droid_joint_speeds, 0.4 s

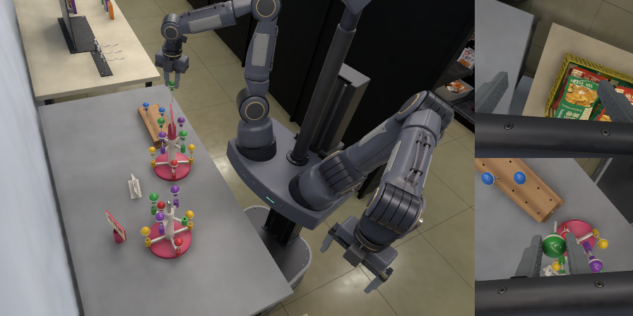R joints 36 -12 -9 109 -17 69 -75, 223 -471 297, 0 -1 -100, -55 83 -1, 27. L joints -8 3 -23 82 -18 89 -16, 379 402 394, 0 0 -100, 0 100 0, 110. Torso joints 554. Base. Camera 857 428 1068, -54 -44 -72, -73 67 13

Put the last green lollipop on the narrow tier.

[-0.20, -0.45, 0.55, 0.40, 0.03, 0.26, 0.69, 0.79, 0.00, 0.00, 0.00, 0.00, 0.00, 0.00, 0.00, 0.00, 0.000, 0.000, 0.000, 0.000]
